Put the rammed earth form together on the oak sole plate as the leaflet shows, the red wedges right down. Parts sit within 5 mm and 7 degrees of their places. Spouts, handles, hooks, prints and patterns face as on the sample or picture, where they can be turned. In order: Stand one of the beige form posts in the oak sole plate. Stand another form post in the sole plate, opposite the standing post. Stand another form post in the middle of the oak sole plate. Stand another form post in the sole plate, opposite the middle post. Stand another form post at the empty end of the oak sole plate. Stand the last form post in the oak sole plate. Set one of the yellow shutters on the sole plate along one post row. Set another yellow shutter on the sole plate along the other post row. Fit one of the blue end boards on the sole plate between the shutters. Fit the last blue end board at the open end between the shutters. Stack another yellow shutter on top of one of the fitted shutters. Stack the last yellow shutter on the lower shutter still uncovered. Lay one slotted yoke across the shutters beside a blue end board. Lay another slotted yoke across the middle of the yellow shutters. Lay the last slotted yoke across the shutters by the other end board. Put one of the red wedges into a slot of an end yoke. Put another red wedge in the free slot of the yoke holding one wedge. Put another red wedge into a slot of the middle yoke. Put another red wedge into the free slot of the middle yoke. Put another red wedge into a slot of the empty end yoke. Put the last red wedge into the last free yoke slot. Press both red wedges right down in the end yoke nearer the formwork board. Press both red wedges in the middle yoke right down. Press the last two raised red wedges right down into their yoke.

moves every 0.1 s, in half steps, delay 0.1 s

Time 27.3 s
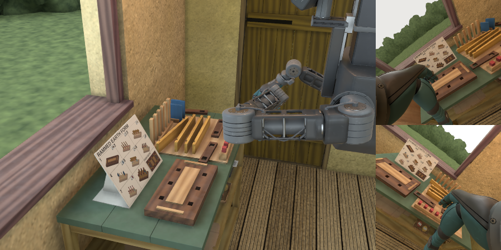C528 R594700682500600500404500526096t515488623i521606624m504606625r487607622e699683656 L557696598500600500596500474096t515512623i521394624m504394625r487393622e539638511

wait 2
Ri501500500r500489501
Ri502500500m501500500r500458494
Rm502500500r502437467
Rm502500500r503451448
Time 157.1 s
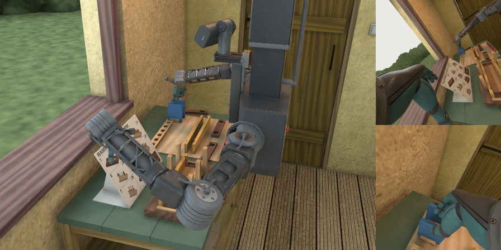C528 R477739782472596507525500597028t515525625i524568625m506568625r490540566e565668719 L434669528493597525524526407096t515512623i521394624m504394625r487393622e508661445

R500500500
hold
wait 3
R503500499
hold
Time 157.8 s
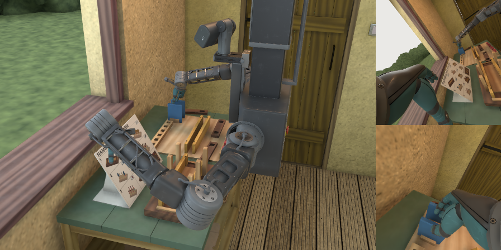C528 R477739782472596507525500597028t515525625i524568625m506568625r490540566e565668719 L434669528493597525524526407096t515512623i521394624m504394625r487393622e508661445

hold
hold
R499514497
R499526494
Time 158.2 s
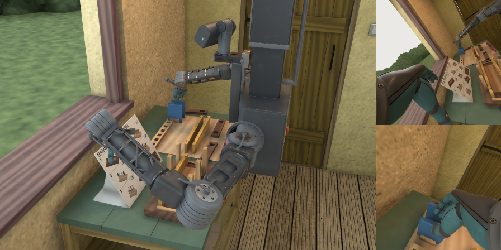C528 R477740782472596507525500597028t515525625i524568625m506568625r490540566e565668719 L434669528493597525524526407096t515512623i521394624m504394625r487393622e508661445

R499534497
R498532499
R500528500
R500520500
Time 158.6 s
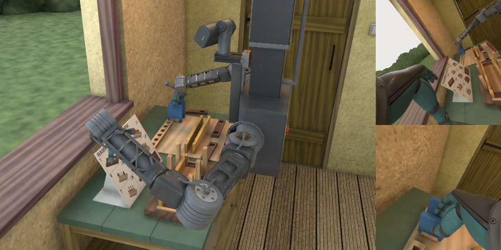C528 R477747782472596507525500597028t515525625i524568625m506568625r490540566e563671718 L434669528493597525524526407096t515512623i521394624m504394625r487393622e508661445

hold
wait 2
R500500500
Rt500505500i500495500m500495500
hold
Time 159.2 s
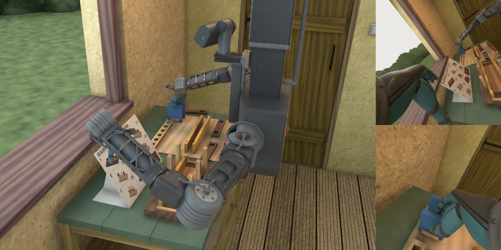C528 R477748782472596507525500597027t515526625i524568625m506568625r490540566e563671718 L434669528493597525524526407096t515512623i521394624m504394625r487393622e508661445

Rt500505500i500495500m500495500
Rt499505500i500494500m500495500
Rt499505500i500495500m500495500
Rt500505500i500494500m500495500
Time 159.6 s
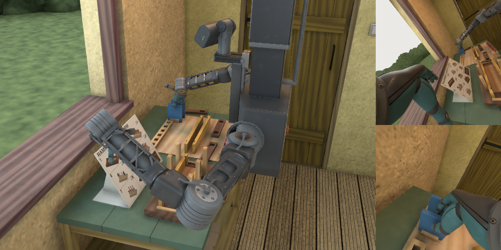C528 R477748782472596507525500597011t515533625i524560626m506560625r490540566e563671718 L434669528493597525524526407096t515512623i521394624m504394625r487393622e508661445

Rt500505500i500494500m500495500
Rt500502499i499498499m500499499
Rt501508497i499497498m500498498r500500499
Rt502514495i498495497m499496497r500500497
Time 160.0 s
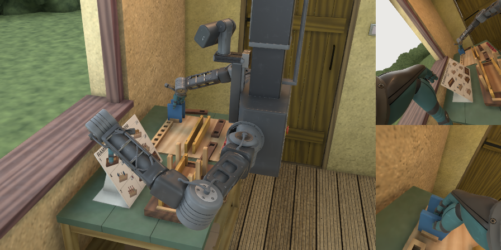C528 R477748782472596507525500597009t515533625i524557626m507558625r490540566e563671718 L434669528493597525524526407096t515512623i521394624m504394625r487393622e508661445

Rt502516495i499493498m499493497
Rt502514495r500500497
Rr500500497
R500500500499502502500i498493497r500500497
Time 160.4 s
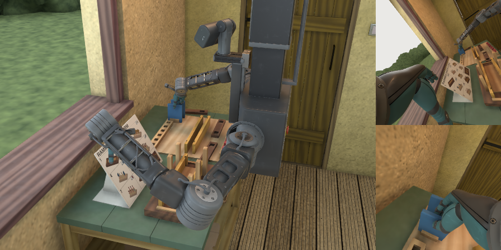C528 R477748782472596507525500597007t515535624i524558626m506558625r490540562e563671718 L434669528493597525524526407096t515512623i521394624m504394625r487393622e508661445

R500496500r500500497
R500476500500500500500
R500456500t501514496r500501497
R500442500
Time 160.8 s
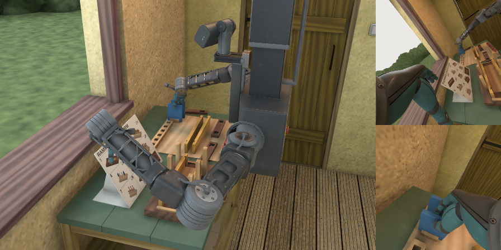C528 R477745782472596507525500597007t515535624i523557625m506558625r490540559e564670719 L434669528493597525524526407096t515512623i521394624m504394625r487393622e508661445

R500436496
R500432474500496500500r500501499e530478505
R500434445500492500500e542478505
R502440420500484500500e553486503
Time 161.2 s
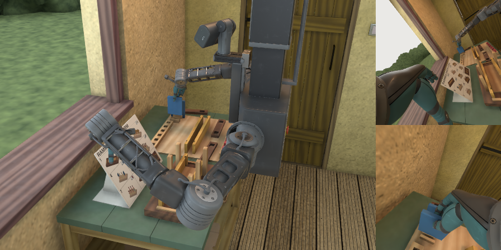C528 R477731778472596507523500597007t514535624i523557625m506558625r490541557e571666719 L434669528493597525524526407096t515512623i521394624m504394625r487393622e508661445

R503448407500474500500r500501499e559494500
R503454400500464500500e563498498
R501458396498454499500e562500497
R502464394498448499500
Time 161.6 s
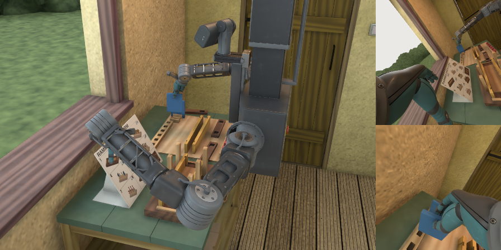C528 R478721758471596502503499600007t514535624i523557625m506558625r490543556e584665719 L434669528493597525524526407096t515512623i521394624m504394625r487393622e508661445

R502466394498446499500
R501468391498444499500
R500470390500442500500
R501474391500444500500
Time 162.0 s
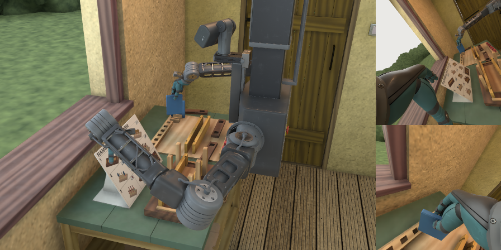C528 R479713735473596490464500593007t514535624i523557625m506558625r490543556e594666718 L434669528493597525524526407096t515512623i521394624m504394625r487393622e508661445

R501476391498444499500
R500478390498444499500
R497476391497444501500
R500478390498444499500
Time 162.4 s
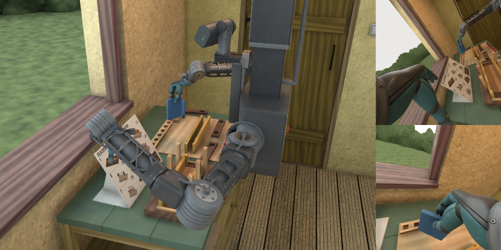C528 R480708711480596480430500571007t514535624i523557625m506558625r490543556e598666717 L434669528493597525524526407096t515512623i521394624m504394625r487393622e508661445

R500478390500444500500
R498480389500444500500
R498482389497444501500
R499482387497444501500
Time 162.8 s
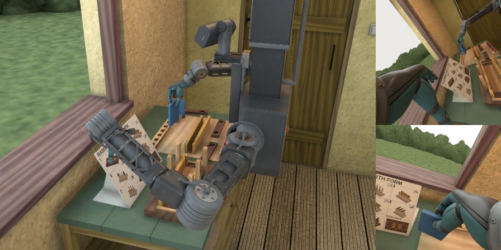C528 R480704684491596473405500532007t514535624i523557625m506558625r490543556e595665717 L434669528493597525524526407096t515512623i521394624m504394625r487393622e508661445

R499484387498444499500
R499484387500446500500
R497484386500446500500e440482509 Le500502500
R500486386498444499500e432476506
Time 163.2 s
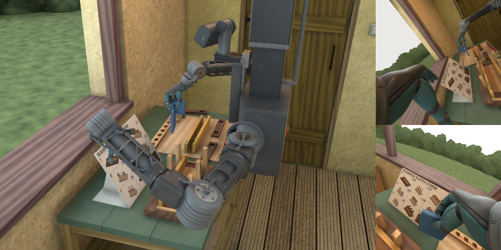C528 R481701663501596472400500497007t514535624i523557625m506558625r490543556e585663719 L434669528493597525524526407096t515512623i521394624m504394625r487393622e508662445

R499486387498444499500
R499490387498446499500
R498490385500446500500
R498492385500446500500
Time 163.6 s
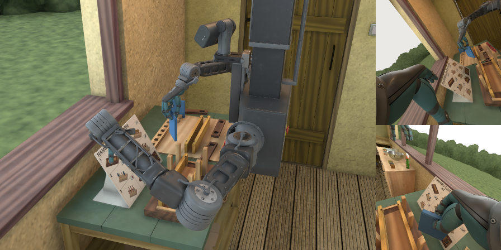C528 R482698639513596474409501458007t514535624i523557625m506558625r490543556e566658719 L434669528493597525524526406096t515512623i521394624m504394625r487393622e508662445

R498492385497444501500e392482475
R499494383497444501500e389484466
R499496383500446500500e383486453
R502500382500448500500e385494445
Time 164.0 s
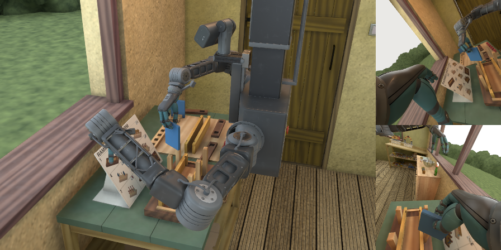C528 R483697615522596481434501425007t514535624i523557625m506558625r490543556e542654711 L434669528493597525524526406096t515512623i521394624m504394625r487393622e508662445

R501500384498450499500e387498432
R501506384498458499500
R502510387499466502500
R503520395499476502500
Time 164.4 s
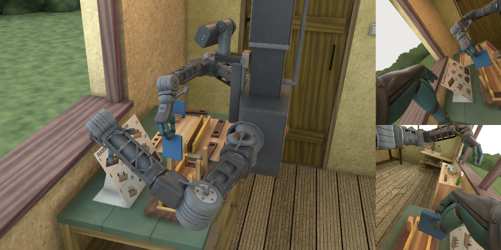C528 R484698588528596491466501406007t514535624i523557625m506558625r490543556e519655695 L434669528493597525524526406096t515512623i521394624m504394625r487393622e508662445

R503530411500486500500e439506432
R502548442e463510457
R498562473e483522482
R500578493e493534496
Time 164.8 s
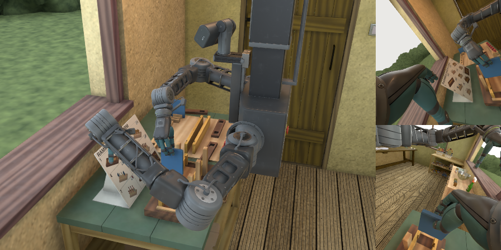C528 R484706575528596493472501404007t514535624i523557625m506558625r490543556e510658685 L434669528493597525524526406096t515512623i521394624m504394625r487393622e508662445

R500582500e497536501
R500566500e499528502
R499542502e498520496
R499520502e500510500
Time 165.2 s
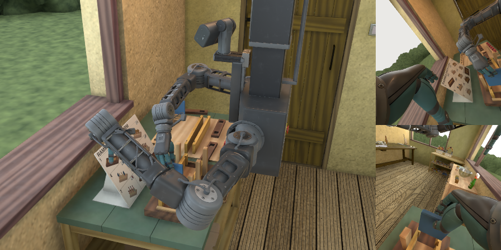C528 R484721574529596492472501404007t514535624i523557625m506558625r490543556e510664685 L434669528493597525524526407096t515512623i521394624m504394625r487393622e508662445

R499506502e500502500
Re500500500
hold
R500500500
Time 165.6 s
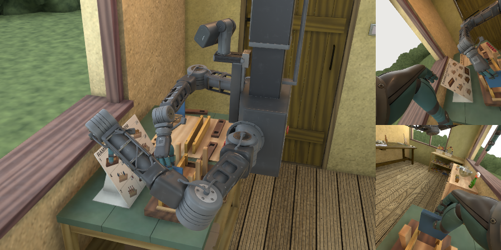C528 R484722574528596492471501404007t514535624i523557625m506558625r490543556e510665685 L434669528493597525524526407096t515512623i521394624m504394625r487393622e508662445

hold
hold
R503512502
R504526505502500501500
R504528505502502501500t500514495
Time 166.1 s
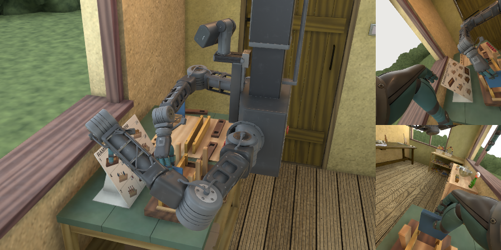C528 R485725575528596493471501404007t514535624i523557625m506558625r490543556e510666685 L434669528493597525524526407096t515512623i521394624m504394625r487393622e508662445

R502524501
R502520501e500504500
R500516500e498502496
R500508500e498500496
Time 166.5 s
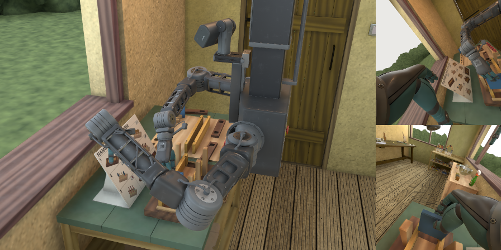C528 R485729575528596493471501404007t514536624i523557625m506558625r490543556e510667685 L434669528493597525524526407096t515512623i521394624m504394625r487393622e508662445

hold
hold
hold
hold
R500520500
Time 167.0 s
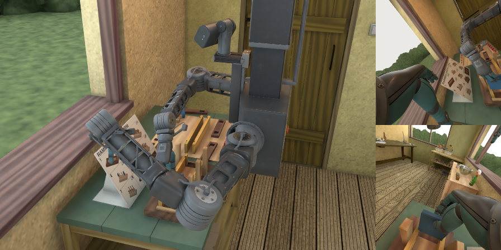C528 R485730575528596493471501404007t514536624i523557625m506558625r490543556e510667685 L434669528493597525524526407096t515512623i521394624m504394625r487393622e508662445

R500542500500502500500
R500552500
R500546500499502502500
R500538500
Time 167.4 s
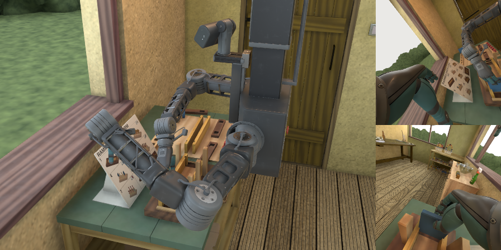C528 R485739575527596492469501405007t514536624i523557625m506558625r490543556e510672684 L434669528493597525524526407096t515512623i521394624m504394625r487393622e508662445

R502528501e499510497
R500514500e498500496
hold
hold
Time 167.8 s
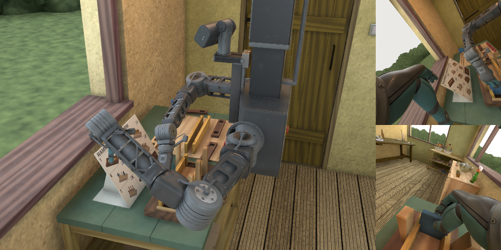C528 R485742575527596492469500405007t514536624i523557625m506558625r490543556e510673684 L434669528493597525524526407096t515512623i521394624m504394625r487393622e508662445

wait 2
Rt501507498i500497499m500497499
Rt499500500i500499500m500499500
Rt500498500i500502500m500502500
Rt500496500i500504500m500504500
R500502500t500492500i500510500m500509500r500499503
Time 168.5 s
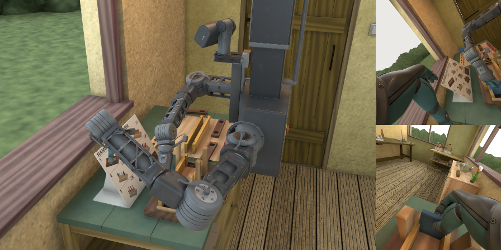C528 R485743575527596492469500405014t514532624i523561625m506561625r490543556e510673684 L434669528493597525524526407096t515512623i521394624m504394625r487393622e508662445

Rt501493500m500508500r500499505
R500500500i500505500r500499506
Rr500499506
Rr500499505
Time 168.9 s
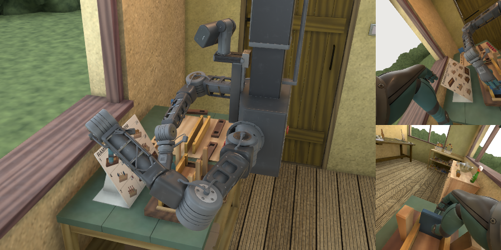C528 R485743575527596492469500405027t515526624i524567625m506568625r490541562e510673684 L434669528493597525524526407096t515512623i521394624m504394625r487393622e508662445

hold
R500486500
R500462500r500500501
R498446506
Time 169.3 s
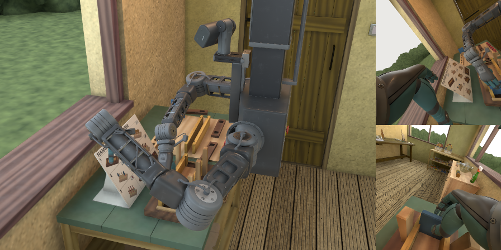C528 R485739575527596492469501405027t515526624i524567625m506568625r490540565e510672684 L434669528493597525524526407096t515512623i521394624m504394625r487393622e508662445

R499442516
R500446540500504500500e527472536
R500452574500510500500e549470560
R500460600501518498500e571474574
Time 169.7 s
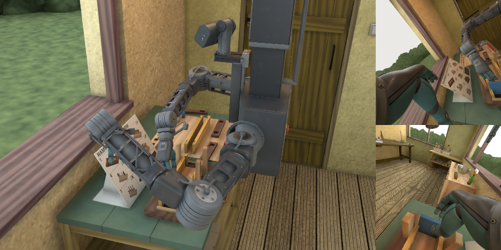C528 R485728584526596491466500406027t515526624i524567625m506568625r490540566e516666692 L434669528493597525524526407096t515512623i521394624m504394625r487393622e508662445

R502470608501526498500e585480579
R500476610500534500500e598480577
R501482613500542500500
R501484613500546500500
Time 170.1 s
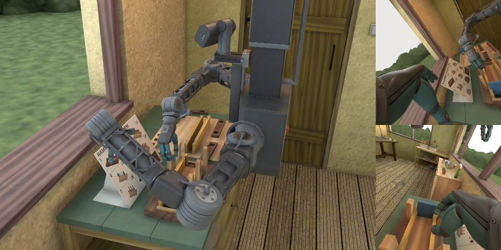C528 R484722610522596484440500420027t515526624i524567625m506568625r490540566e536662709 L434669528493596525524526407096t515512623i521394624m504394625r487393622e508661445

R501488613501548498500
R501490613501550498500
R501492613500550500500
R503492614500550500500
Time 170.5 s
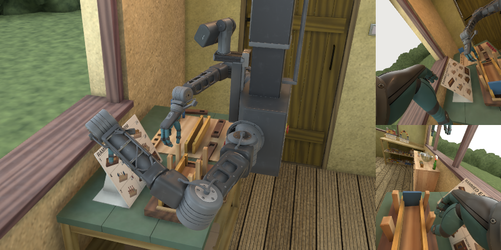C528 R484720633515596476416500446027t515526624i524567625m506568625r490540566e560662718 L434669528493597525524526407096t515512623i521394624m504394625r487393622e508661445

R501494613500550500500
R501494613501550498500
R502496611501550498500
R504498612502550501500
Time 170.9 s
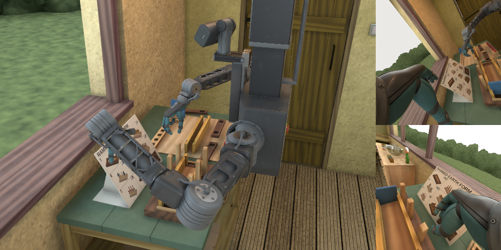C528 R484719654507596472403501476027t515526624i524567625m506568625r490540566e582664719 L434669528493597525524526407096t515512623i521394624m504394625r487393622e508661445

R504500612502550501500
R502500611500550500500
R501500613500550500500e552512486
R501500613500550500500e544514488
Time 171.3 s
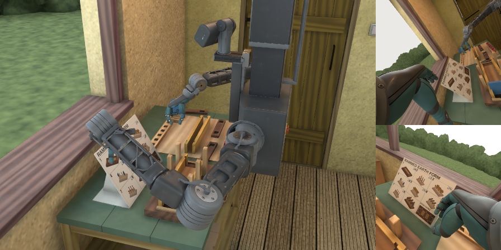C528 R483719681495596472402500518027t515526624i524567625m506568625r490540566e596666717 L434669528493597525524526407096t515512623i521394624m504394625r487393622e508662445

R502500611500550500500e534512491 Le500496500
R503502609502550501500e524506492
R502504608502550501500e519504493
R503508609501550498500
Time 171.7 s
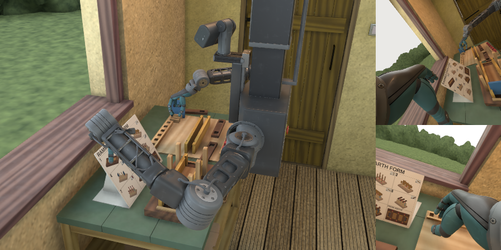C528 R483719704485596475415500552027t515526624i524567625m506568625r490540566e602668716 L434669528493597525524526407096t515512623i521394624m504394625r487393622e508662445

R500504610500550500500
R500506610500550500500
R502508608502550501500
R502508608502550501500
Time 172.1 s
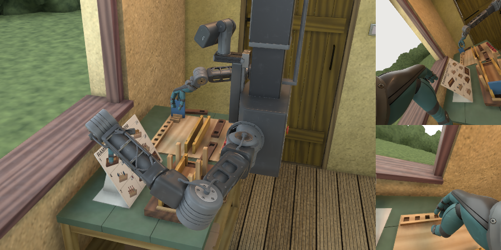C528 R482720725478596481436500577027t515526624i524567625m506568625r490540566e601667716 L434669528493597525524526407096t515512623i521394624m504394625r487393622e508662445

R502510608500550500500
R500512607500550500500
R500512607502550501500
R500514607501552498500
